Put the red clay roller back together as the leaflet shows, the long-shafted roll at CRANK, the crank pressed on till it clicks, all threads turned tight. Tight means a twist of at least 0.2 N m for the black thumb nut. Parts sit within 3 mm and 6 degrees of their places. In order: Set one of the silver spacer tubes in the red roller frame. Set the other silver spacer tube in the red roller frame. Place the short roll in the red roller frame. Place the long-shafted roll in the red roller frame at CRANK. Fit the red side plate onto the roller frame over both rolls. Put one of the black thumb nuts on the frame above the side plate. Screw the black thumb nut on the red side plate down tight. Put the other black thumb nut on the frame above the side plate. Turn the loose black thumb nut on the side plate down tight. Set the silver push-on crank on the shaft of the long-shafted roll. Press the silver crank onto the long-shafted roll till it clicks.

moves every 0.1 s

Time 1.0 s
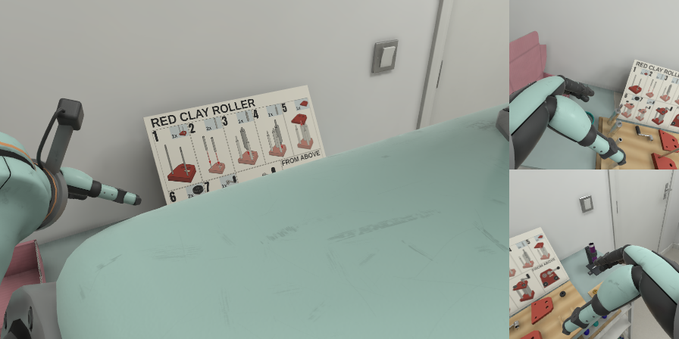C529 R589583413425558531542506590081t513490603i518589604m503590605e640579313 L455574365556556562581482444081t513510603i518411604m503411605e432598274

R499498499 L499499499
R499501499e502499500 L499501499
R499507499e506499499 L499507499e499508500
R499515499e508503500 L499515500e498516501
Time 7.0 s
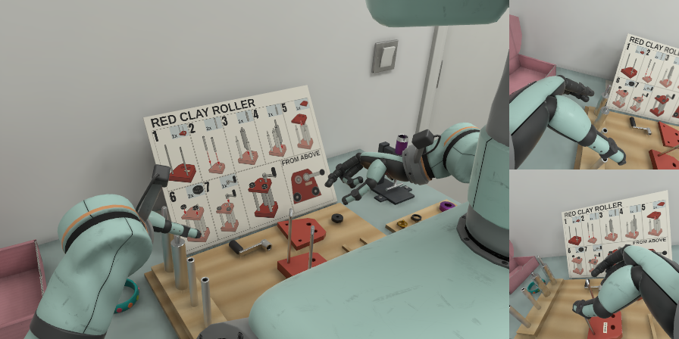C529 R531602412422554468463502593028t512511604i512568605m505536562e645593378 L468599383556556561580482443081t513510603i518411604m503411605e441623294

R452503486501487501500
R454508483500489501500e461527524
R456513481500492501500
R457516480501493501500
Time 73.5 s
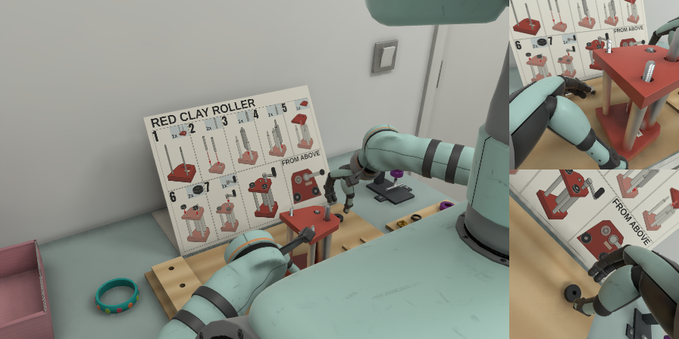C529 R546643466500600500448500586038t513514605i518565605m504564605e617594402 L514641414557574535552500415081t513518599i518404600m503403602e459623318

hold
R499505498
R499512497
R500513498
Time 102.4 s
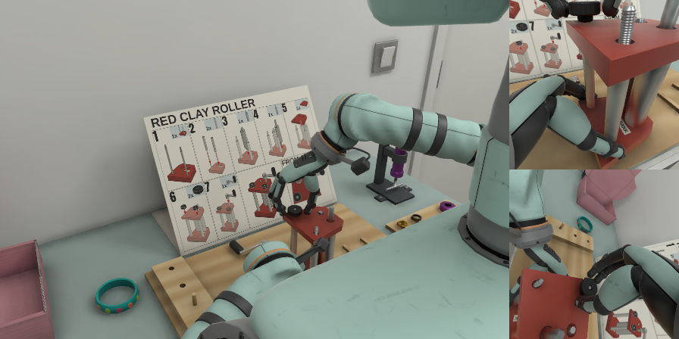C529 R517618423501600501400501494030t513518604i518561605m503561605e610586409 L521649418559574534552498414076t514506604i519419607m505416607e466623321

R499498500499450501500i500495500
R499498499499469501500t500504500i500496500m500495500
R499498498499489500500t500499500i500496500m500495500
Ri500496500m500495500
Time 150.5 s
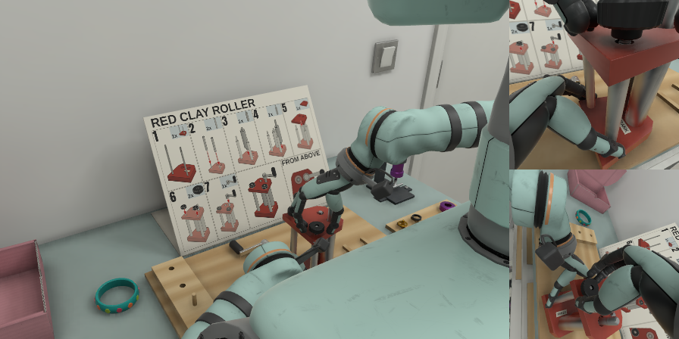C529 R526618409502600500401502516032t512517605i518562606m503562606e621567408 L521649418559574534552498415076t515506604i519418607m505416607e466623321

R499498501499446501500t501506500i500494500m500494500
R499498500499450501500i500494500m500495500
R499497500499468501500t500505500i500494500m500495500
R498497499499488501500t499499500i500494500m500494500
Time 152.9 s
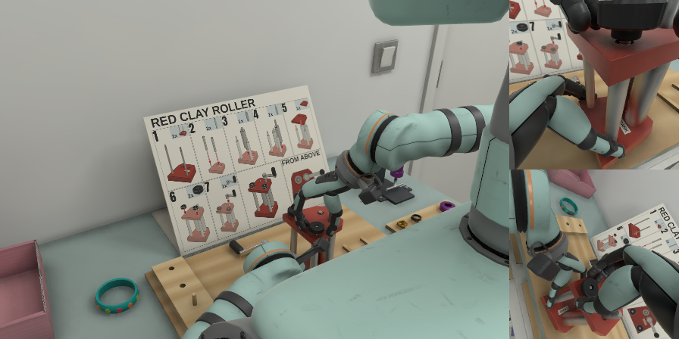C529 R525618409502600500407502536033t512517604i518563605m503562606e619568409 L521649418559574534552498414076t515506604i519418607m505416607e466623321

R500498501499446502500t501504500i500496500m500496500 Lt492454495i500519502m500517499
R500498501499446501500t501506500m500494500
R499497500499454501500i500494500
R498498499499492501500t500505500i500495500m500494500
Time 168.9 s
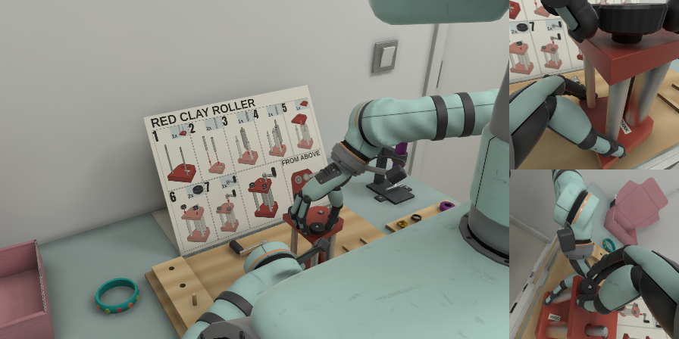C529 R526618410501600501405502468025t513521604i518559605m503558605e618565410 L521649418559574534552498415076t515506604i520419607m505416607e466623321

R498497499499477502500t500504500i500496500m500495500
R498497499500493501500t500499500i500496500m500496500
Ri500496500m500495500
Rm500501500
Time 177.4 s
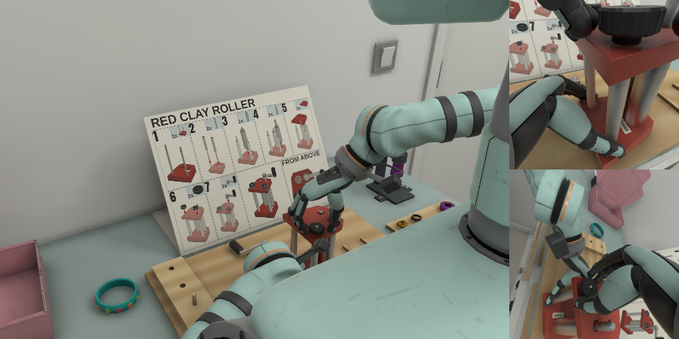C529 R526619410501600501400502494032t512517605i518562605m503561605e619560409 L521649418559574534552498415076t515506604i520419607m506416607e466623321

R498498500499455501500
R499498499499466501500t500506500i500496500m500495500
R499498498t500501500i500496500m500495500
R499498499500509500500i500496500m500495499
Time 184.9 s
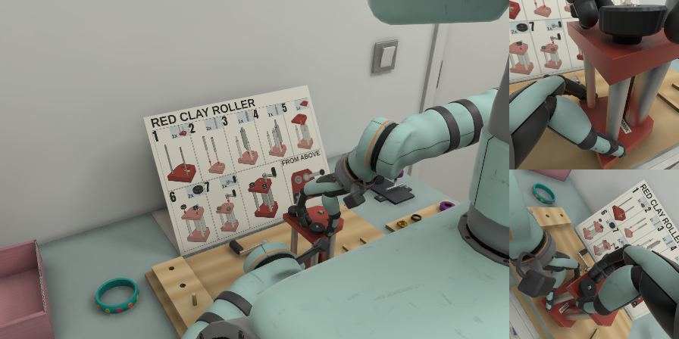C529 R526618410500600500425500566033t512517604i517563605m503562605e615561411 L521649418559574534552498414076t516505604i520419607m506416607e466623321

R500499500500492500500
R500499500500476500500
R500499499500464499500
R500498499500460500500
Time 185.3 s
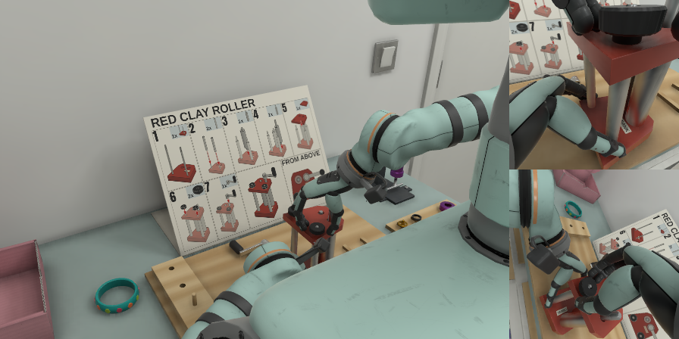C529 R526619410501600500405501531033t512517604i517563605m503562605e618559409 L521649418559574534552498414076t516505604i520419607m506416607e466623321

R500497500499459501500
R500498500499459501500
R499498500500459501500t500505500i501495500m500495500
R499498500500459500500
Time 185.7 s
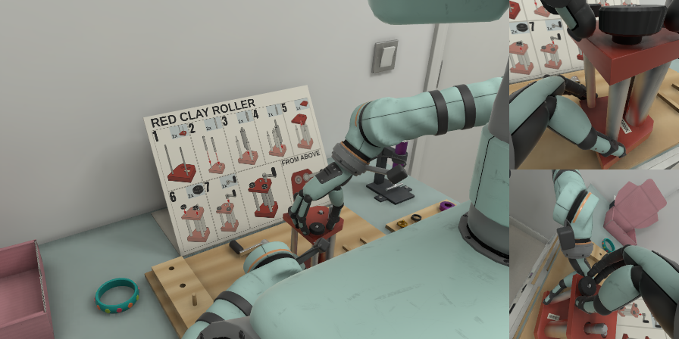C529 R526618411500600501405501470029t512519604i518560605m503560605e618558410 L521649418559574534552498414076t516505604i520419607m506416607e466623321

R499498499500467500500m500495500
R499498498499484500500t500504500i500495500m500494500
R500499499499504500500t500504500i499500500m500495500
R500499499500524500500t500499500m500494500
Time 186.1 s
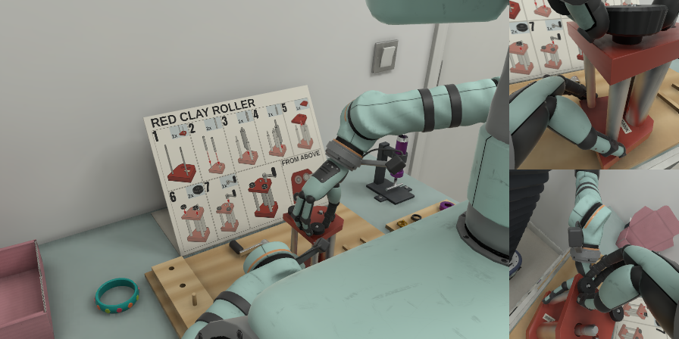C529 R526618411500600500409500459021t512522605i518558606m503554606e615560411 L521649418559574534552498414076t516505604i520419607m506416607e466623321

R500499499501536499500t501505499i500496499m500498499
R499499498500540500500t502517495i500487497m501495497
R499498498500541500500t503527489i500481493m501491495
R499498498500541500500t505530487i499481493m501490495
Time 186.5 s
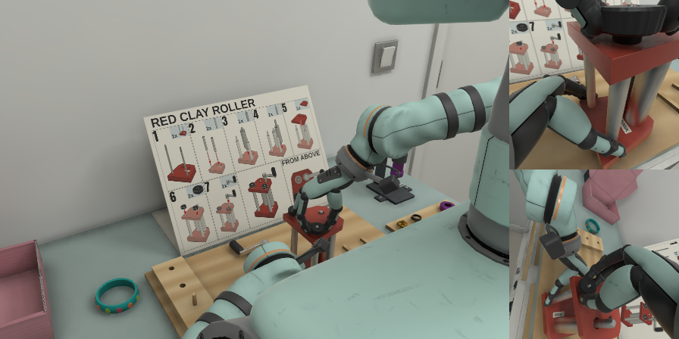C529 R526619410502600500402502518017t508525603i519555605m504554605e619555409 L521649418559574534552498414076t516505604i520419607m506416607e466623321

R499498499501541500500i498480493m500488495
R499497499501542501500t512529488i497482493m500487495
R499497500501534501500t515528488i497482493
R499497501501517500500t518528488
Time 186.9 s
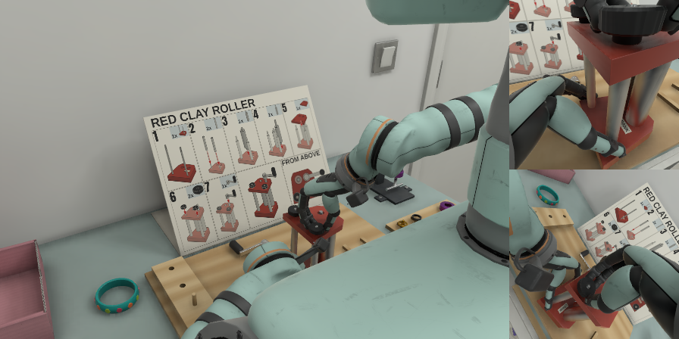C529 R526619411500600500424500565012t503527603i517554605m503550604e615559411 L521649418559574534552498414076t515506604i520419607m506416607e466623321

R499497498501505500500t518528487i499481492m500492496
hold
hold
Rt511516495i501489497m501497499
R498496497t501502500i501499500m501500500
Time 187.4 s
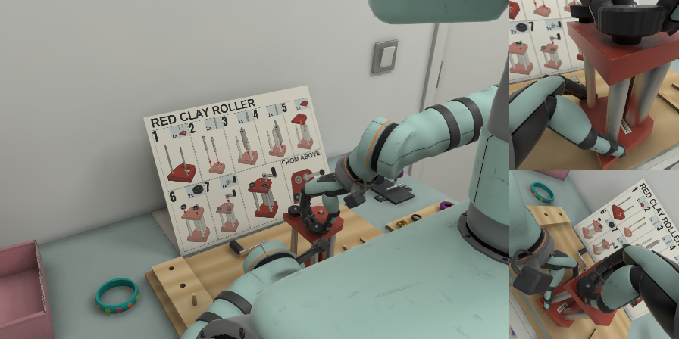C529 R526619411500600501425500566012t504527603i516554605m503549604e614559411 L521649418559574534552498414076t515505604i520419607m506416607e466623321

Rt500499500i500501500m500501500
Rt500499500i499501500m500501500
Rt501499500i499502500m500502500
Rt502498500i500502500m500502500
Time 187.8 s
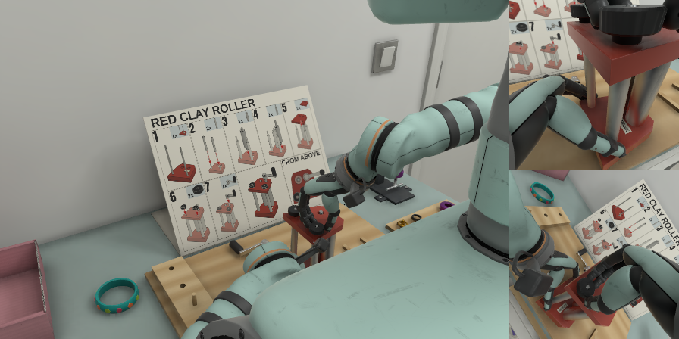C529 R526618411500600501425500566017t502524603i516556605m503552605e614559411 L521649418559574534552498414076t515505604i520419607m506416607e466623321

Rt505491501i500508500m500510500
R499497498t509488501i501509500m500512500
R499489499t511489501i501506500
R499479500499499500500t506498500i501500500m500502500
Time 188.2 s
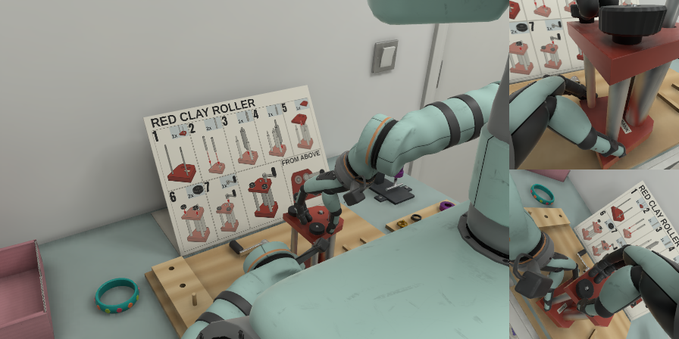C529 R525616410500600501425500566037t510514604i517564605m503563605e614558411 L521649418559574534552498414076t516505604i520419607m506416607e466623321

R493474501499495500500t502497500i501503500m500504500
R485475503498491500500t500493500i501509500m500509500
R478481506498487500500t500487500i501515500m500515500
R474487508497484501500t500483500i500517500m500518500
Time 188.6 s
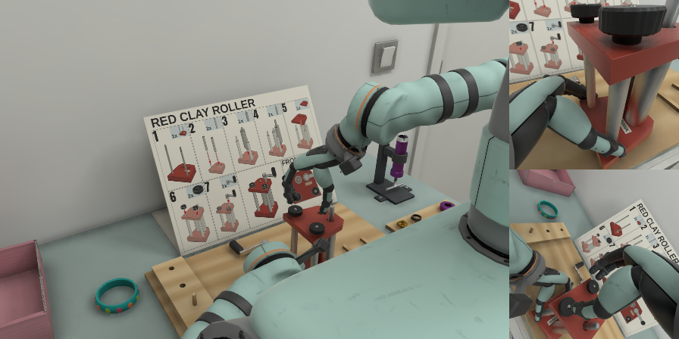C529 R520607412500600498417502556052t512507604i518572605m503572605e611553412 L521649418559574534552498414076t515505604i520419607m506416607e466623321

R473489508497483501500t500482499i500515500m500518501
R473490508497483501500i500511499m500513500
R474493508497483501500i500506499
R476495509498483501500
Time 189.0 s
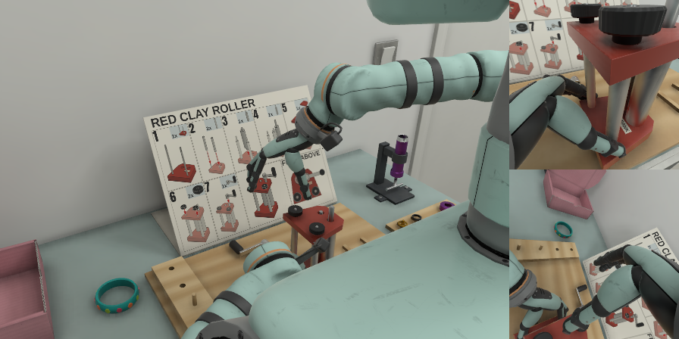C529 R508603415501600492405503532081t512490603i518589604m503590605e603554415 L521649418559574534552498414076t515505604i520419607m506416607e466623321

R479500511498483501500
R482506513497483501500
R486515515497484501500
R491524517498484501500
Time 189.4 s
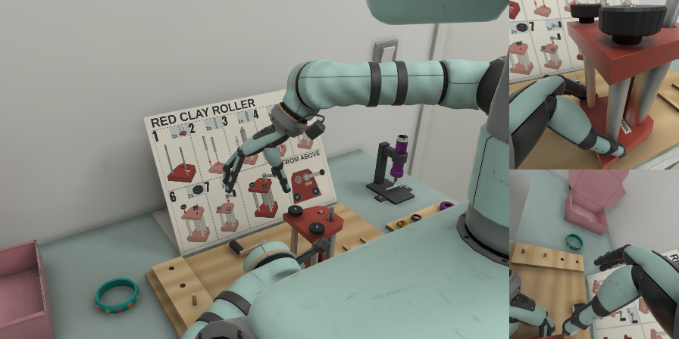C529 R499606421503599488400504506081t512489603i518589604m503590605e594560417 L521649418559574534552498414076t515505604i520419607m506416607e466623321

R495531520498483501500
R498537522497483501500
R499539523498483501500
R499540522498483501500
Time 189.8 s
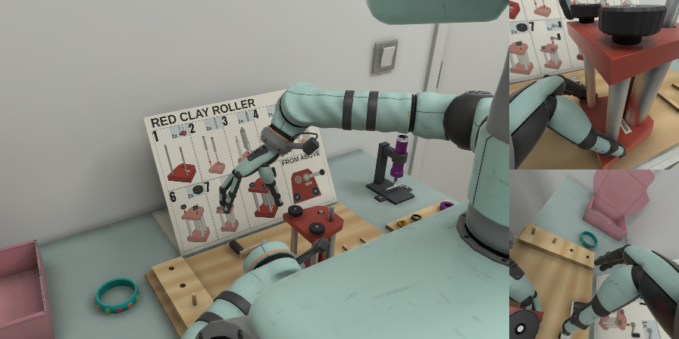C529 R498623431505599484402502480081t512489603i518589604m503590605e584574416 L521649418559574534552498414076t515505604i520419607m506416607e466623321

R499538521498484500500
R499535520499485500500
R499527515500489500500
R500517509500493500500
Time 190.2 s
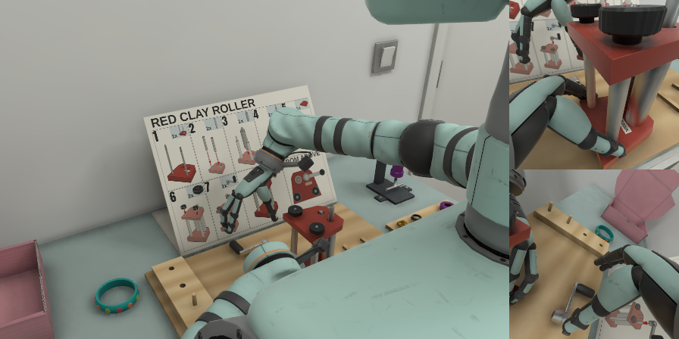C529 R497638440508598481409499459081t512489603i518589604m503590605e566583412 L521649418559574534552498414076t515505604i520419607m506416607e466623321

R500507504501496500500
R500501501
hold
hold
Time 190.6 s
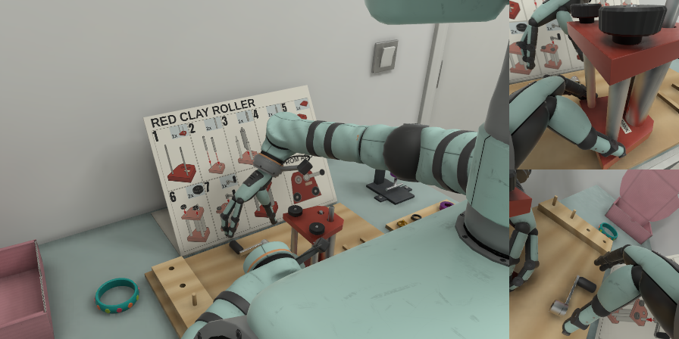C529 R497641441508598481410499456081t512489603i518589604m503590605e561583410 L521649418559574534552498414076t515505604i520419607m506416607e466623321

hold
R500498498
R500503497
R501512496
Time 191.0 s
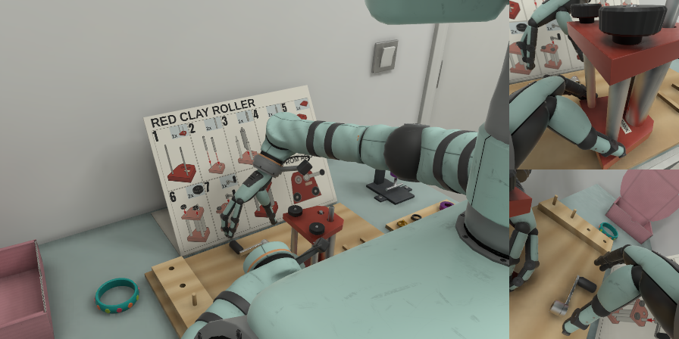C529 R497642441508598482410499456081t512489603i518589604m503590605e562583410 L521649418559574534552498414076t516505604i520419607m506416607e466623321

R501516495
R501515495
R501513496t500505501i500496501m500495500
R501512496
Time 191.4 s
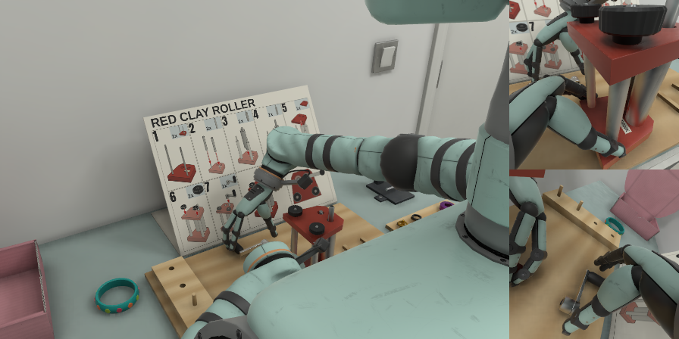C529 R498649440508598482410499456081t512490603i518588604m503589605e560587408 L521649418559574534552498414076t515505604i520419607m506416607e466623321

R501509497t500503501
Rt500506500i500494500m500494500
R500499498t500506500i500494500m500494500
Ri500495500m500494500
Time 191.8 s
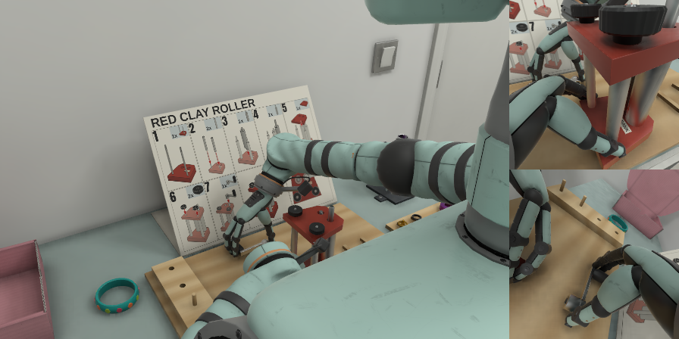C529 R498652439508598482410499456072t513497604i518581605m503583605e559588407 L521649418559574534552498414076t516505604i520419607m506416607e466623321

Rt500499500i500495500m500499500
Ri500494500
hold
Rt500509501i500499500m500497500
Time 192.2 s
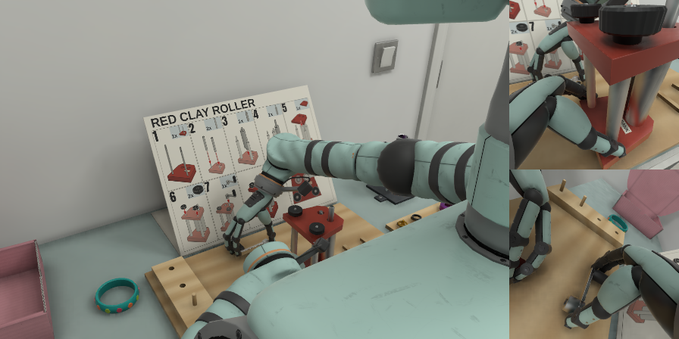C529 R498652439508598482410499456072t513494604i518576605m503583605e559588407 L521649418559574534552498414076t516505604i520419607m506416607e466623321

Rt500518502i500496501m500495501
Rt501524501i500490501m500493501
Rt501522500i499486500m500492500
R500499498500499499500
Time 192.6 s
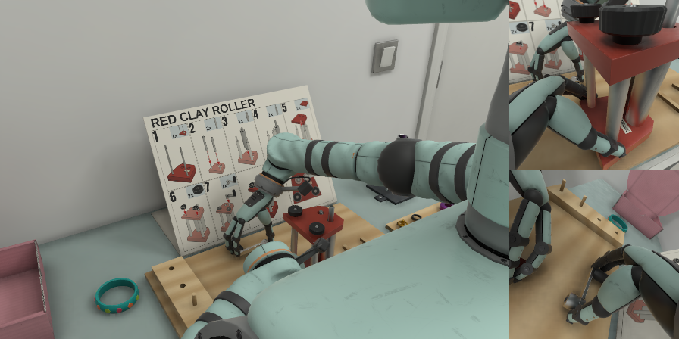C529 R498652439508598482410499456068t513500605i518578605m503582605e559588407 L521649418559574534552498414076t515505604i520419607m506416607e466623321

R500497498t500520500m501491500
R500488499500500500500
R501477499501500501500
R503469496503499503500e531489512
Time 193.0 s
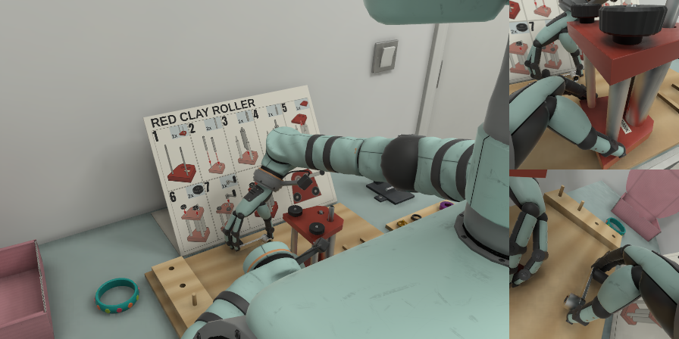C529 R498647439509598483411500455067t513499605i517577605m503582605e562586409 L521649418559574534552498414076t516505604i520419607m506416607e466623321

R506465493505499505500e539487513
R510464490507498508500
R513464488510496511500
R514464487511495513500
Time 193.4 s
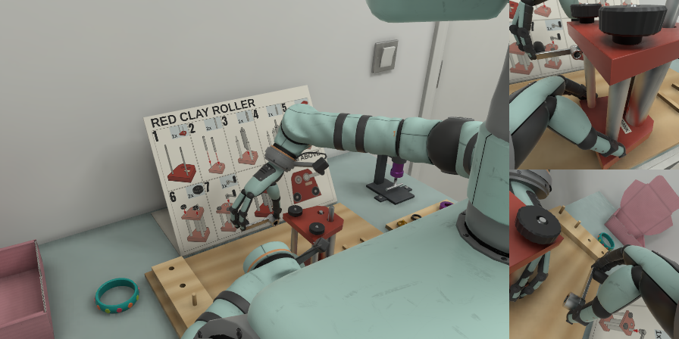C529 R502632436497600495413495452067t513499605i517577605m503582605e583581414 L521649418559574534552498414076t516505604i520419607m506416607e466623321

R514464487511496513500
R513464487511496513500
R513464487512495513500
R513465488512495513500
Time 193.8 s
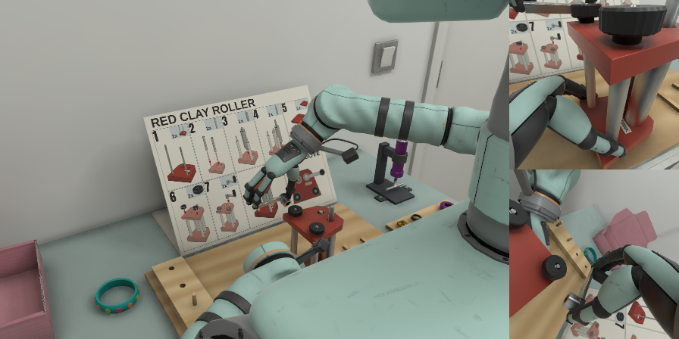C529 R507616432477597512418487444067t513499605i517577605m503582605e602578413 L521649418559574534552498414076t515505604i520419607m506416607e466623321

R513466488511496513500
R513470488511496512500e530494490
R513476488512495512500e528496489
R512482488512495513500
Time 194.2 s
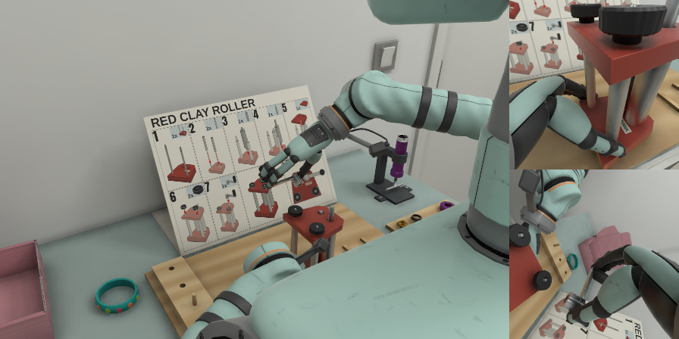C529 R513603427457587526425482436067t513499605i517577605m503582605e616576409 L521649418559574534552498414076t516505604i520419607m506416607e466623321

R513488489512496513500 Lt492454495m499517499
R513493489512496513500
R512496488511496513500
R512499488511496512500
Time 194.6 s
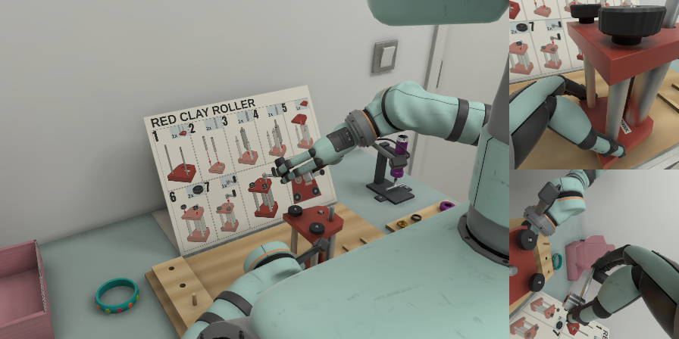C529 R519600423439570537433479429067t513499605i518577605m503582605e627580401 L521649418559574534552498414076t515505604i520419607m506416607e466623321

R513502489512495512500
R512504489512495512500
R512504488512496512500
R512505488512496513500
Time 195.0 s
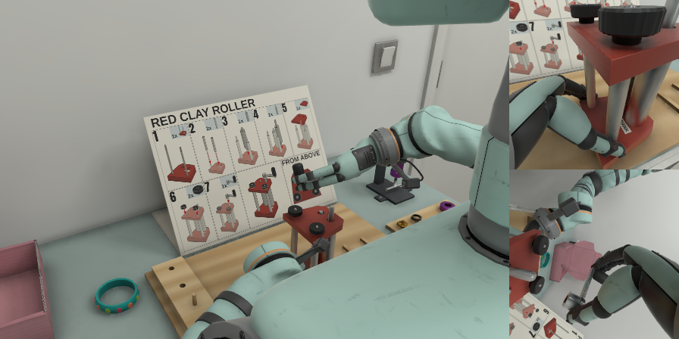C529 R524601418425550543442481421067t513499605i518577605m503582605e635591390 L521649418559574534552498414076t515505604i520419607m506416607e466623321

R512506489512496513500
R511507490512497512500
R510510491511497511500
R507513493508498508500
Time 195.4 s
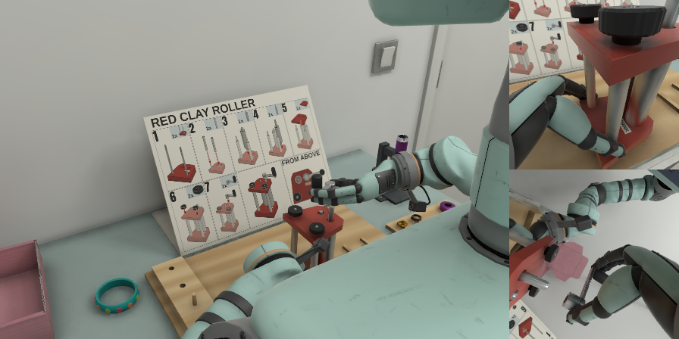C529 R530604415415526545450484415067t513499605i518577605m503582605e636607376 L521649418559574534552498414076t515505604i520419607m506416607e466623321

R504514495505499504500e497514484
R501508497502499502500
hold
R499499499
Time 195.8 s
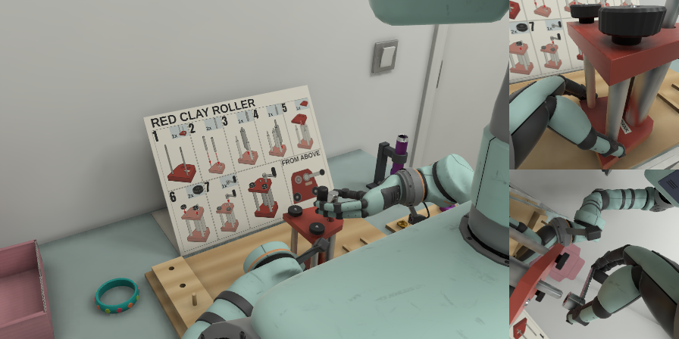C529 R531608414413520545452486413067t513499605i518577605m503582605e635612371 L521649418559574534552498414076t515505604i520419607m506416607e466623321

hold
R499499499500500499500
R499499498501500499500
R499500498502500499500
R499500498502500499500
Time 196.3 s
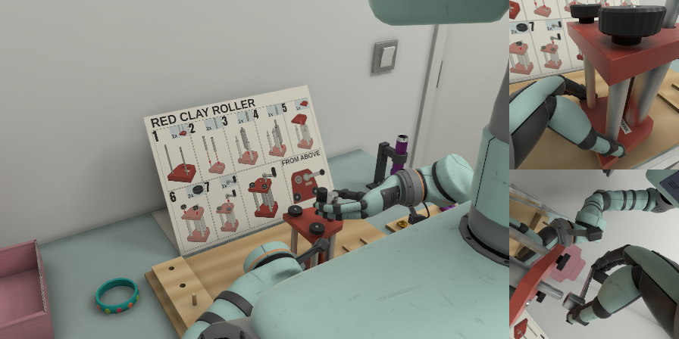C529 R531608413413521545452487413067t513499605i518577605m503582605e636611371 L521649418559574534552498414076t515505604i520419607m506416607e466623321

R499500498502500499500
R499502498502500499500
R499504498501500499500
R499504499
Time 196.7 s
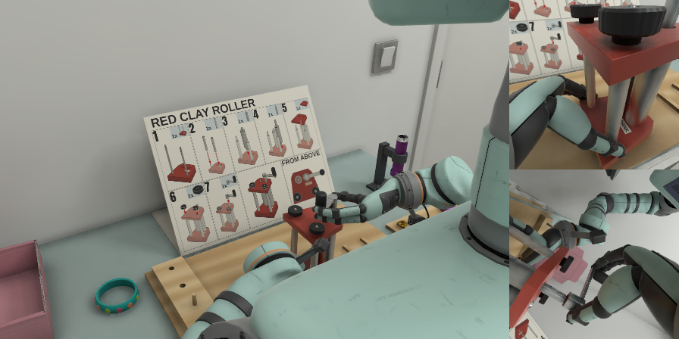C529 R531610413413521545452490413067t513499605i518577605m503582605e635612371 L521649418559574534552498414076t515505604i520419607m506416607e466623321

R499504499
R499504499t500520500i500487500m500492500
R500504499
R500504499
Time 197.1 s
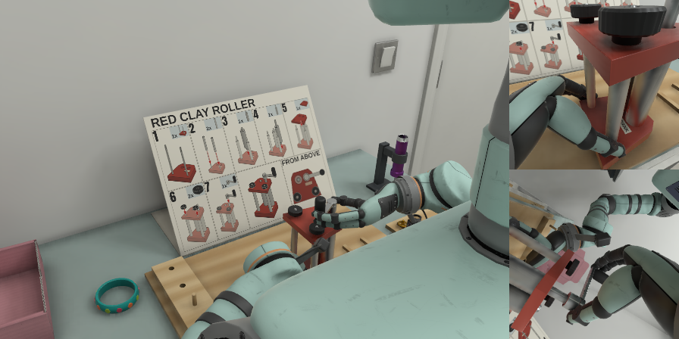C529 R530612413413521546452490413068t513499605i518577605m503582605e635613370 L521649418559574534552498414076t515505604i520419607m506416607e466623321

hold
hold
Rt500519500m500493500
Rt500509501i500494501m500497501
R499498499t501500500i500501500m501500500
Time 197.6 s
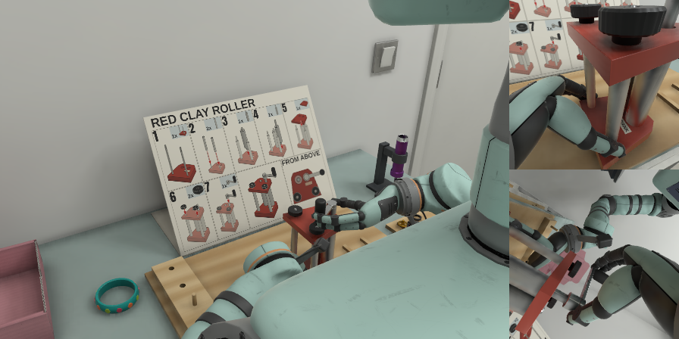C529 R531613413413521545452490413069t512498605i518577605m503582605e635613370 L521649418559574534552498414076t515505604i520419607m506416607e466623321

Rt500499500m500501500
Rt500499500i500501500m500501500
Rt500498500i500502500m500502500
R500497498t500497500i500503500m500503500
R504489496t500494499i500510499m500507500
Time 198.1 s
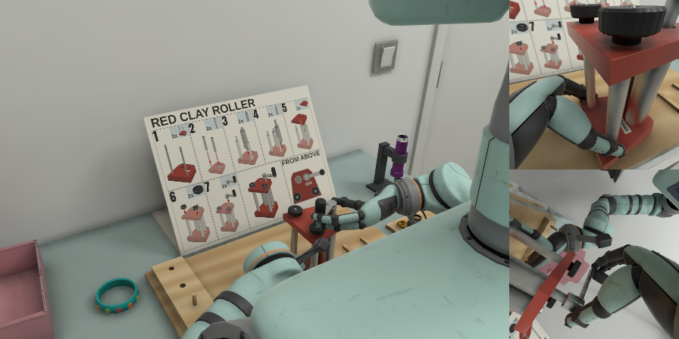C529 R530612413413521545452490413075t513495604i518580605m503584605e635613370 L521649418559574534552498414076t515505604i520419607m506416607e466623321

R508480495t500498500i500505500m500501500
R512474497498501498500t500495499i500507499m500504500
R515474500494502497500t500497499
R516481506489503495500
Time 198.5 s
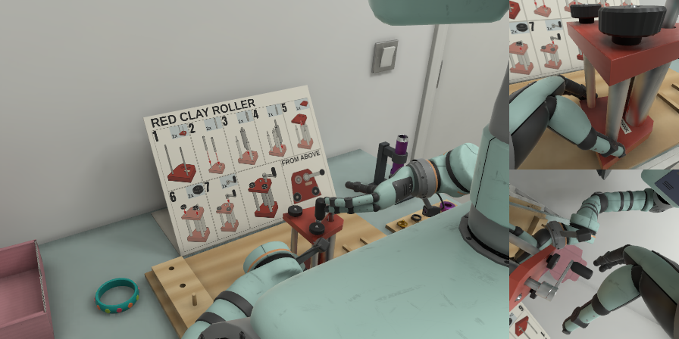C529 R536603412415526546450488414081t513489603i518589604m503589605e641605371 L521649418559574534552498414076t515505604i520419607m506416607e466623321

R515488510486504494500e515470510
R511491510485505493500
R506492508485505493500
R502492506485505493500
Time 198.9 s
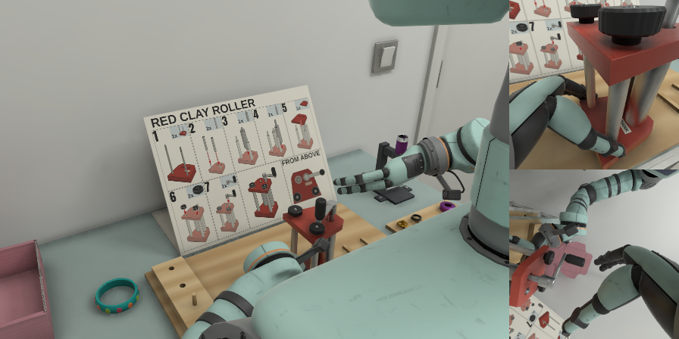C529 R541600417422545544442476422081t513488603i518590604m503590605e646592376 L521649418559574534552498414076t515505604i520419607m506416607e466623321

R500493504485505492500
R498493503485505492500
R497493503485505493500
R495493502485505493500
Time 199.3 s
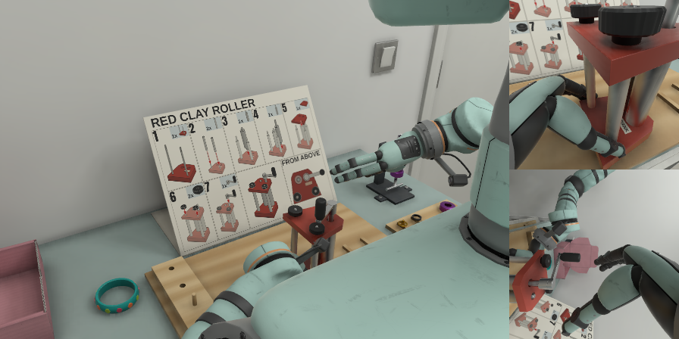C529 R541598419432564537433467434081t513489603i518590604m503590605e647579382 L521649418559574534552498414076t515505604i520419607m506416607e466623321

R495493502485505493500
R495493502484505493500e495482512
R494493502484505492500e493484513
R494493502485505492500e492483513
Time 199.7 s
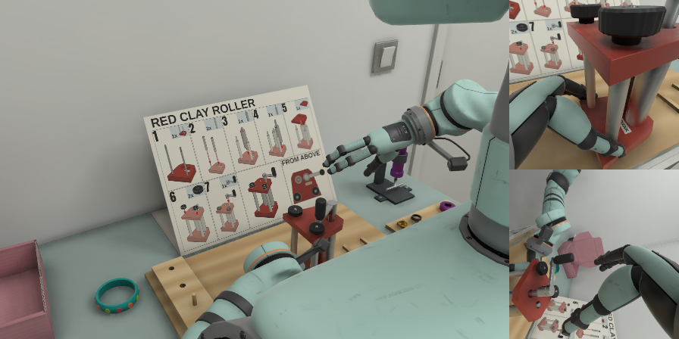C529 R539596420444579524423461449081t513489603i518590604m503590605e644570389 L521649418559574534552498414076t515505604i520419607m506416607e466623321

R494494501485505493500e490485513
R493494501485505493500e491487512
R493493502485505492500
R493493501485505492500
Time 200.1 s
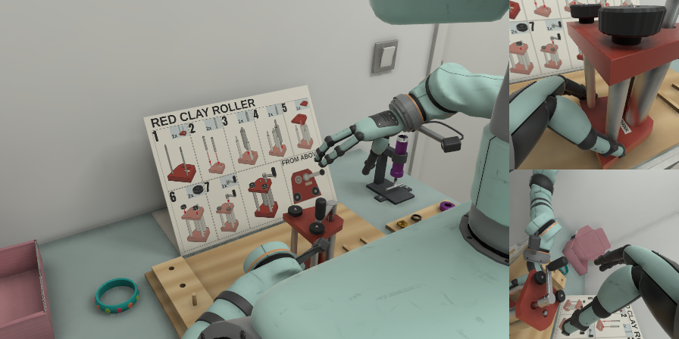C529 R537594420456589508415461464081t513489603i518590604m503590605e639564394 L521649418559574534552498414076t515505604i520419607m506416607e466623321

R493494501485505493500
R493494501485505493500
R493494501486505494500
R494496501490503495500
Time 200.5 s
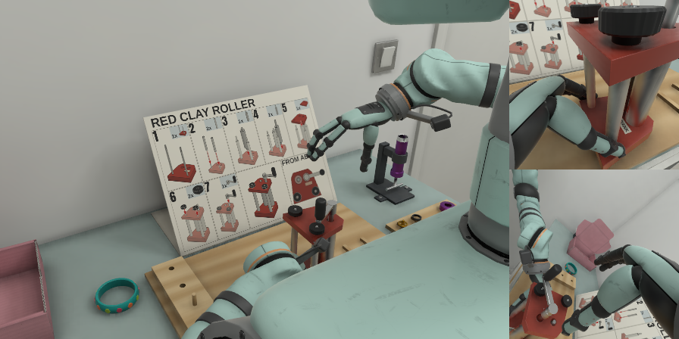C529 R534592421466594490409465479081t513489603i518590604m503590605e634562399 L521649418559574534552498414076t515505604i520419607m506416607e466623321

R496497500493502496500
hold
hold
hold
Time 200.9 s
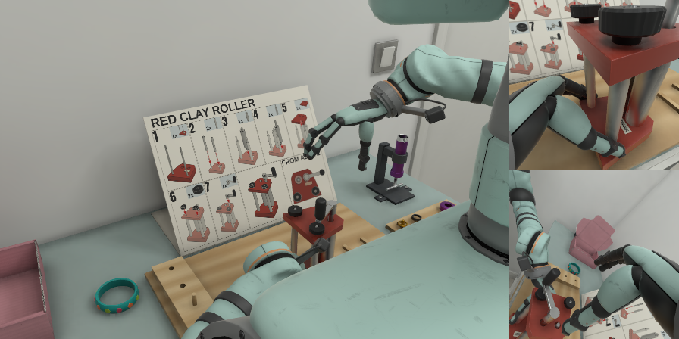C529 R534592421470594485407467483081t513489603i518590604m503590605e632562401 L521649418559574534552498414076t515505604i520419607m506416607e466623321

Rt504503501i500502499
Rt528520502i501507497m500507499
Rt548546491i502520488m500515496
Rt545569474i504525482m501527489
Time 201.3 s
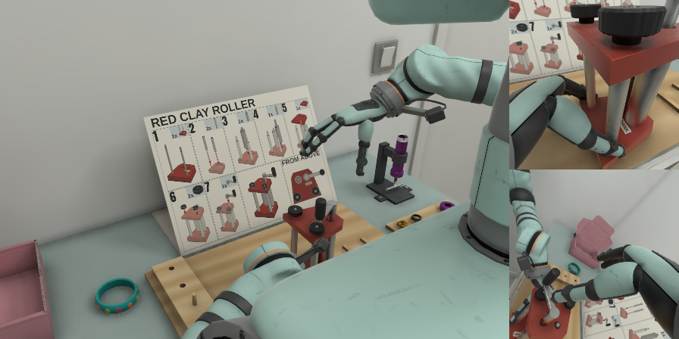C529 R534592421470594485407467483074t550516602i519603597m503601603e632562401 L521649418559574534552498414076t515505604i520419607m506416607e466623321

Rt515577461i503522481m501528486
Rt490558467
Ri501506494m500509492
Rt490509496i500499502m500502497
